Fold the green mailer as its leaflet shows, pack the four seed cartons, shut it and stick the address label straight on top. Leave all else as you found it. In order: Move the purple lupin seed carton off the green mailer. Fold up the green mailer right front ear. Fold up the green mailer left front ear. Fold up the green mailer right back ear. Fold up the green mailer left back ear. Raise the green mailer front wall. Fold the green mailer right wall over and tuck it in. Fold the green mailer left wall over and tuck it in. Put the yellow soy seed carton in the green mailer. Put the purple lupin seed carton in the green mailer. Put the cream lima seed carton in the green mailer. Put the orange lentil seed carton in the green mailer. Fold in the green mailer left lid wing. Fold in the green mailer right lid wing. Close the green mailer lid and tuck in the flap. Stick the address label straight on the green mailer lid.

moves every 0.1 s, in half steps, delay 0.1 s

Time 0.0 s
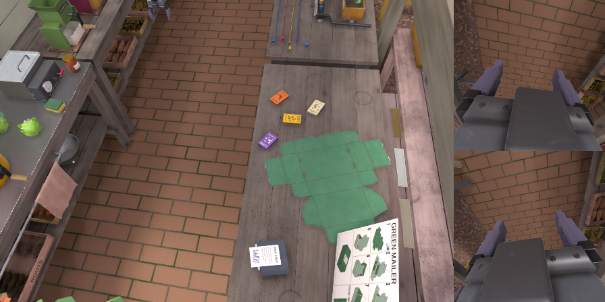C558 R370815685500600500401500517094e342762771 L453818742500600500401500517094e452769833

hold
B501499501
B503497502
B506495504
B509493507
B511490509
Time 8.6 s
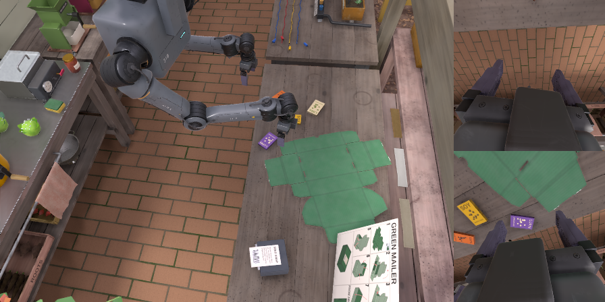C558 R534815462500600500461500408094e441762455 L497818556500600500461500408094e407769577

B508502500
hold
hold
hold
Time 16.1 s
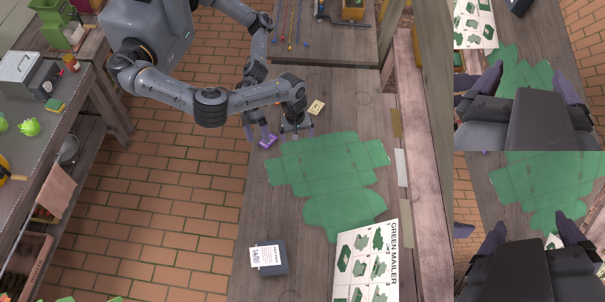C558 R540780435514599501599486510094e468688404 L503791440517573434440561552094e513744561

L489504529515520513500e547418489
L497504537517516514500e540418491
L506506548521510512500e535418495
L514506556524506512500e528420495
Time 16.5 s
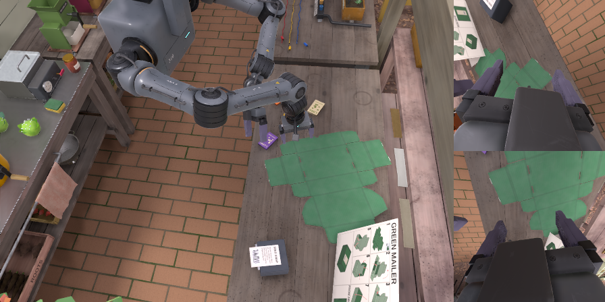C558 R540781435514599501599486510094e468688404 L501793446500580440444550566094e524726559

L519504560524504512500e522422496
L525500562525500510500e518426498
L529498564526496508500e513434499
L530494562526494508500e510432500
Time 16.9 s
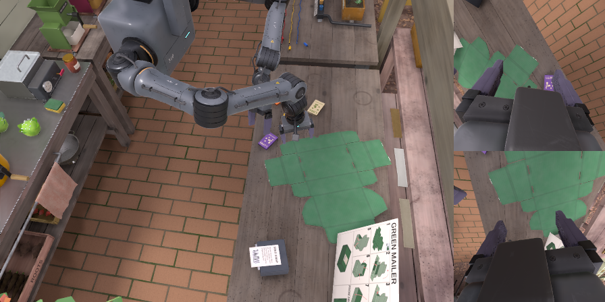C558 R540781435514599502599486510094e468688404 L505793459492589456442532575094e529709559

L533492562524492507500e507436500
L532490559523492506500e503444502
L527488555521490505500e501452506
L527486548517490504500e500456507
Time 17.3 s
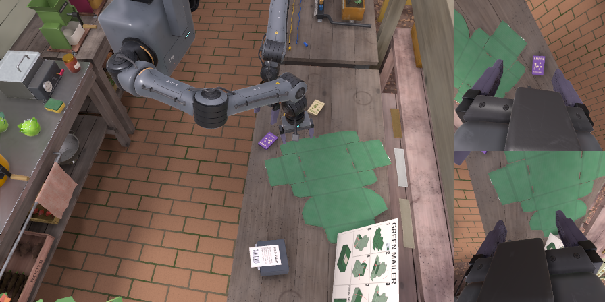C558 R540780436513599502599487510094e468688404 L512792473489596473437515576094e530695559

L521490546517490504500e499464504
L520486538515492503500e499468502
L518488527510494502500e498468499
L510494524509494501500
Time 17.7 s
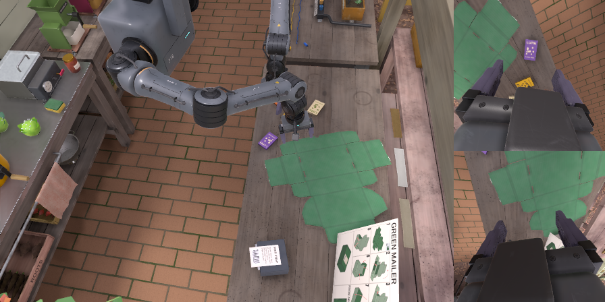C558 R540780435514599501599486510094e468688404 L517788483488598483431504572094e530686561

L507492517507496500500
L506496509
L502498501500498500500
L500500500
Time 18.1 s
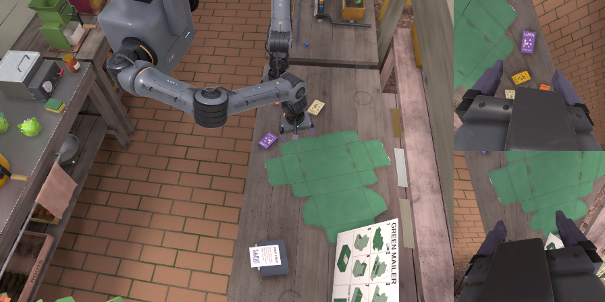C558 R540781435514599501599486510094e468688404 L519787487488599488429500570094e530683561

hold
hold
hold
R500506500e498506499 L500506500e499502497
R500516500e498516499 L500516500e499512497
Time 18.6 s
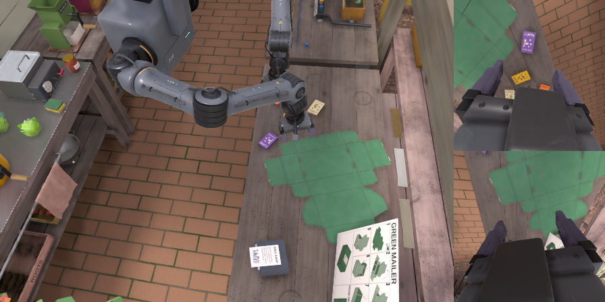C558 R540781435514599501599486510094e468688404 L519787487488598487428500569094e530684561

R500528500e500528500 L498528499e500526500
R500538500e500538500 L497540501e500538500
R500548500e500546500 L499548502e500546500
R500556500e500550500 L500554500e501552498
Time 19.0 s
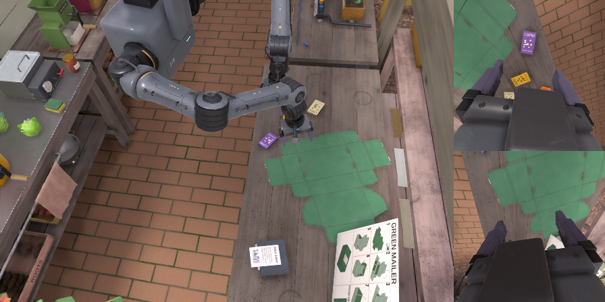C558 R540787435514599502599486510094e469694404 L519793487488598487428500569094e530689561

R499550502e500546500 L500548500e501548498
R500536500e498536499 L500536500e500534500
R501536498e498536499 L503536499e500536500
R500542500e498540499 L500542500e500542500
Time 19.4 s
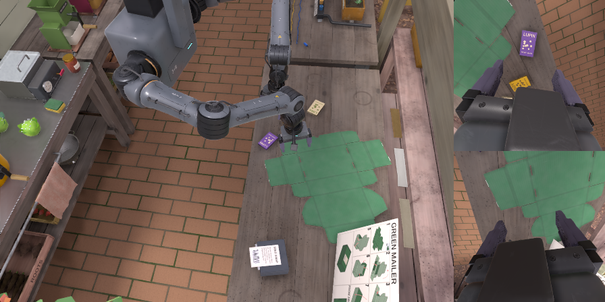C558 R540797436514599502599486510094e469704404 L519804487488598487428500569094e530699561

R497542501e498542499 L500542500e500542500
R500544500e498544499 L500544500e500544500
R501544498e500544500 L500542500e500544500
R500540500e500542500 L500540500e500542500
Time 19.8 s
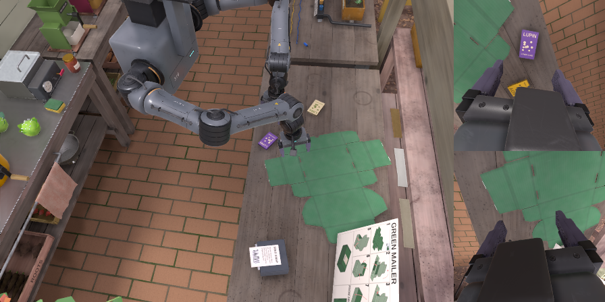C558 R540807435514599502599486510094e469714404 L519813487488598487428500569094e530709561

R500540500e498540499 L500542500e500540500
R500542500e498542499 L500542500e500542500
R500544500e500544500 L500542500e500544500
R500542500e500542500 L500540500e500542500
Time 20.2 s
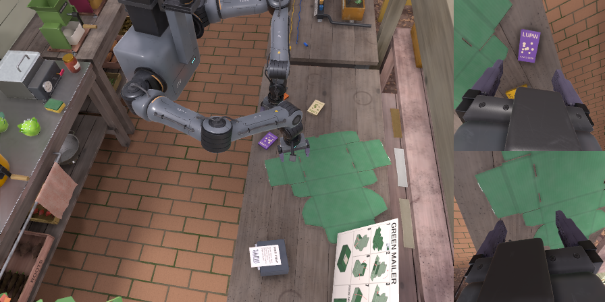C558 R540816435514599502599486510094e469723404 L519823487488598487428500569094e530718561

R500538500e498538499 L500538500e500538500
R500528500e498534499 L500530500e499534502
R500518500e498522499 L500518500e498522499
Re498508499 Le500508500
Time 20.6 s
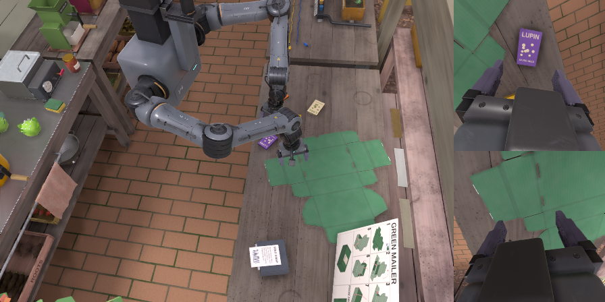C558 R540825435513599501599486510094e469732404 L519831487488598488428500569094e530727561

hold
hold
hold
hold
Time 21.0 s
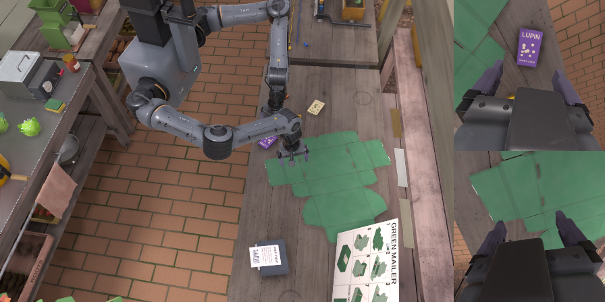C558 R540825435514599502599486510094e468733404 L519832487488598487428500569094e530727561

L496516495500500500497
L492534490
L489548485
L488556482500498500500
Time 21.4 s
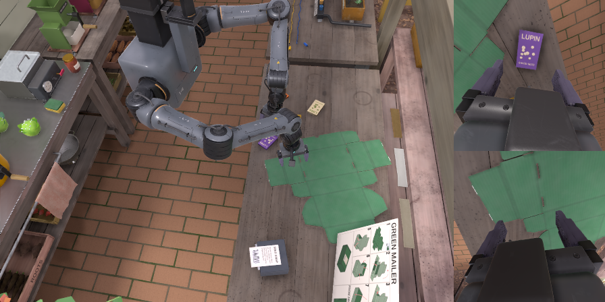C558 R540825436514599502599486510094e469733404 L518835486488598488428500569094e530730559

L490558483
L492554487500498500497
L494542491
L498532496500500500497
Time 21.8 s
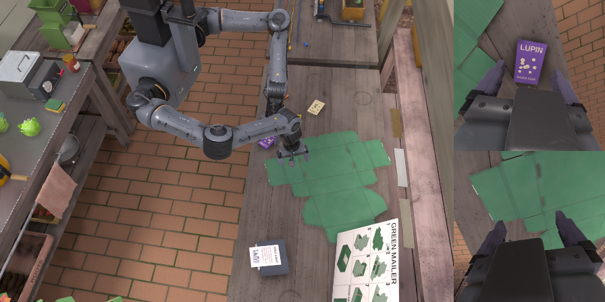C558 R540825435513599501599486510094e468733404 L516848483488598488427500569088e530739553

L500522500
L500514500500500500497e499504494
L500506500e499500497
L500502500498500499497e500496500
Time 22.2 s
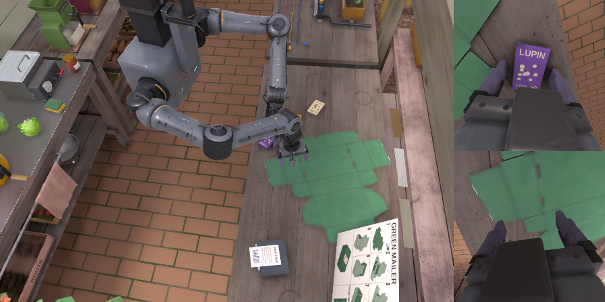C558 R540825436514599501599486510094e468733404 L516853482488598488427499569082e529742551

Le500496500
L500500500500500500497
L500500500
L500500500500500500497
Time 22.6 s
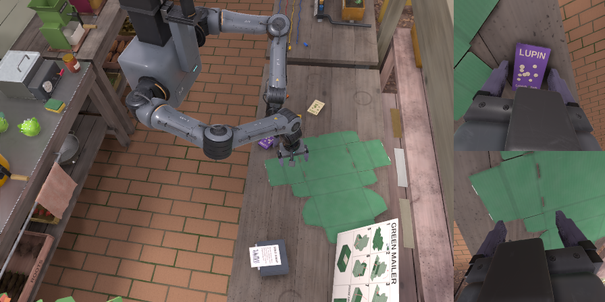C558 R540825436514599502599486510094e469733404 L516853482488598487427500569076e529742551

hold
L500500500500500500497
hold
L500500500500500500497
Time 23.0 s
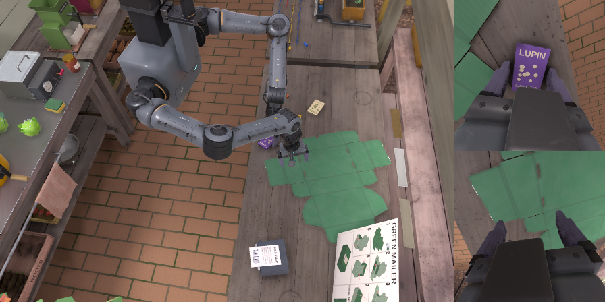C558 R540825436514599502599486510094e469733404 L516853482488598487427500569070e529742551

hold
L500500500500500500497
hold
L500500500500500500497
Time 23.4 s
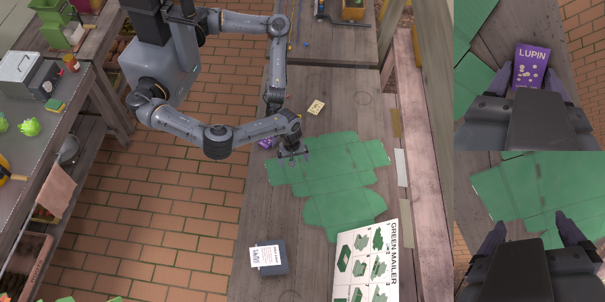C558 R540825435514599502599486510094e469733404 L516853482488598487427500569064e529742551

hold
L500500500500500500497
hold
L500500500500500500497
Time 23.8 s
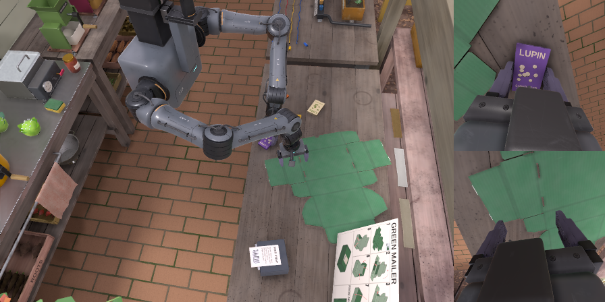C558 R540825435514599501599486510094e469733404 L516853482488598487427500569058e529742551

hold
L500500500500500500497
hold
L500498500500500500497
L500486500500500500497
L502470501500500500497
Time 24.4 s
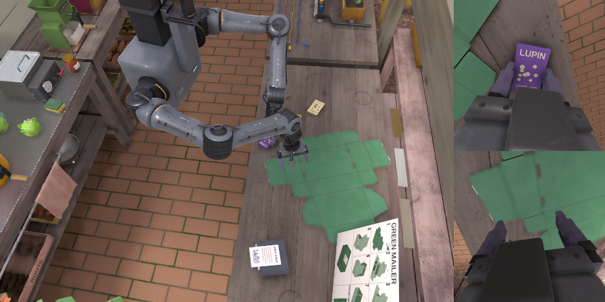C558 R540825435514599502599486510094e469733404 L516853482488598487427500569054e529742551

L503456499500500500497
L500452500
L500460500
L498472499500500500497
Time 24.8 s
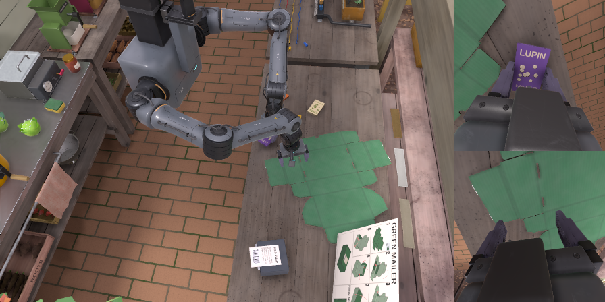C558 R540825435514599502599486510094e469733404 L516844482488598487427500568054e530736554

L500486500
L500496500
hold
hold
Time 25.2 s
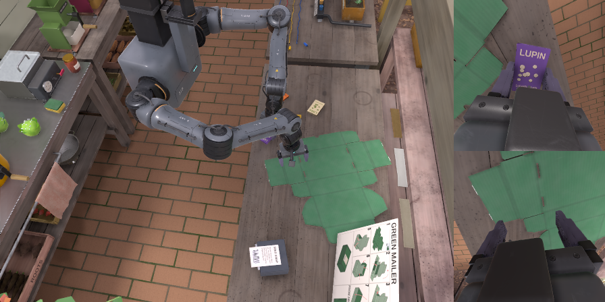C558 R540825435514599502599486510094e469733404 L516841482488598487427500568054e530734554

L500502532500488500500
L500502566500474500500
Re500498500 L500504602500462500500e500500602
L499504621500454500500e491498625
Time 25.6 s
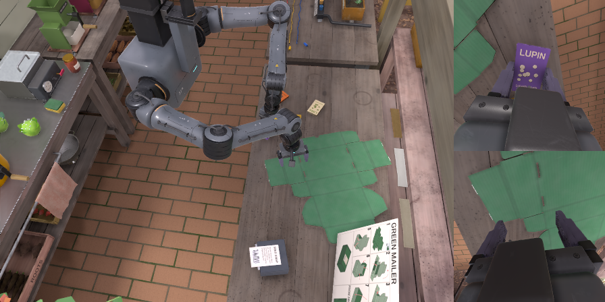C558 R540825435514599502599486510094e468733404 L516841492490598486419500558054e531735562

L499508624500450500500e480506630
L499514614502454501500e473512615
L497526581502468501500e479516580
L499538548500482500500e485522543
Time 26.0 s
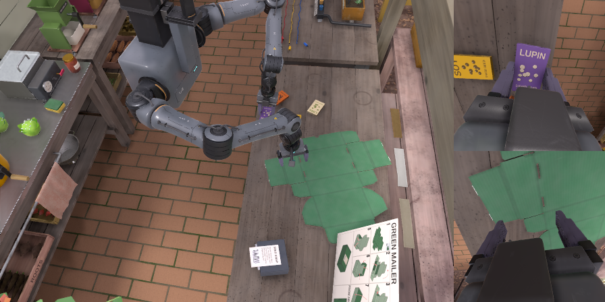C558 R540825436514599502599486510094e468733404 L516844518495599484404500526054e527736590

L501542520500492500500
L501538506
L500524500500500500500e498526503
L500514500500500500517e495524507
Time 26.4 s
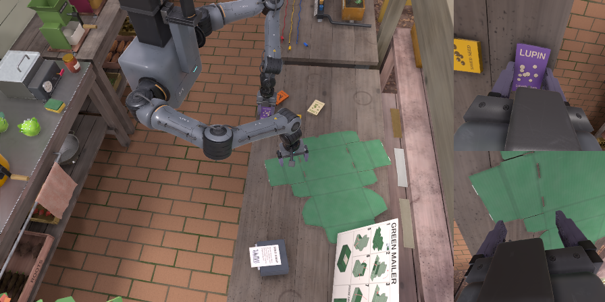C558 R540825435514599501599486510094e468733404 L515852522496599483402500521054e525741594

L499506502500500500500e498510503
Le499504502
hold
L500500500
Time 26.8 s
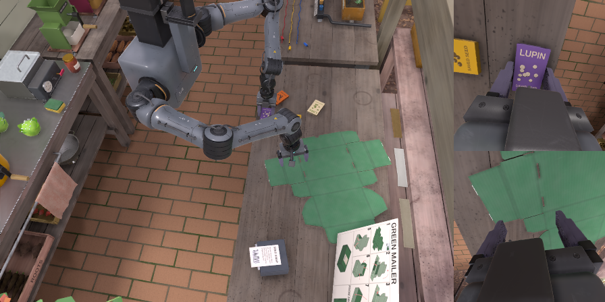C558 R540825435514599501599486510094e469733404 L515853522496598483402500521065e524744596

hold
L500498500
L500486500
L500470500
L503456499
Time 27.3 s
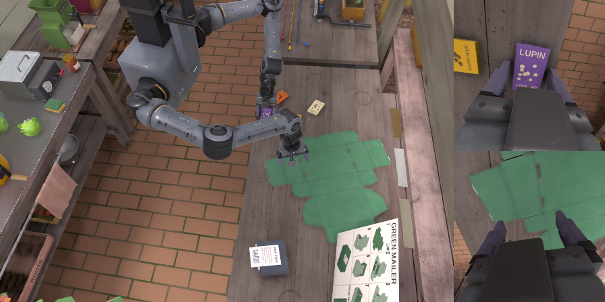C558 R540825435514599501599486510094e468733404 L515852522496598483402500521071e524743596

L502452501
L500460500
L498474499
L500486500
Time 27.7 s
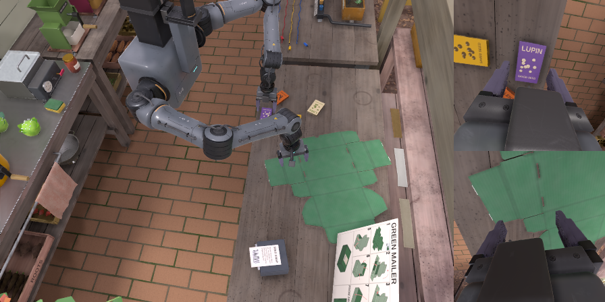C558 R540825436514599502599486510094e468733404 L516842522496598483402500521071e523739599

hold
L500500500
hold
R501500503 L504500498500500500460
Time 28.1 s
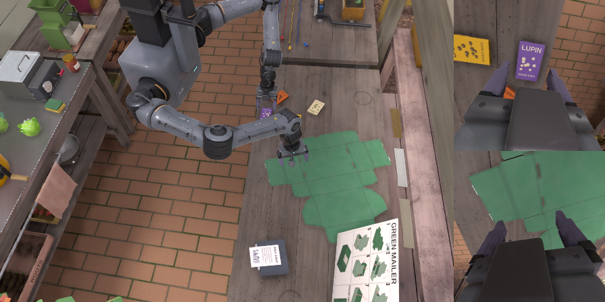C558 R540825435514599502599486510094e468733404 L515841522496598483402500521071e523738599

R500502510 L525498488498502496460
R498504520 L550496474496504492460e509492484
R498506530 L577496459494504488460e513490470
R498508538 L599494449493506485460e516494463
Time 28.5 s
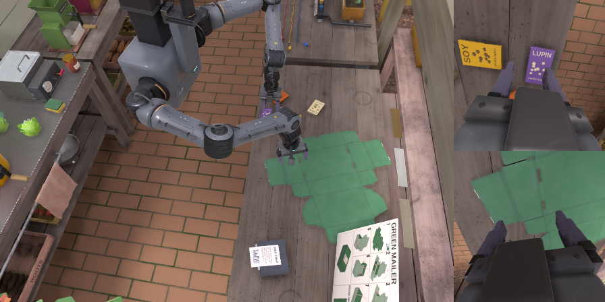C558 R540826439513599502599486510094e469733405 L523840518500598481403504523047e524737597

R496510544 L608492446493508483460e515498461
R497510547 L612492444493508483500e514498459
R495510545 L613492442491508482500e514502456
R496510544 L613492442491508482500e513502453
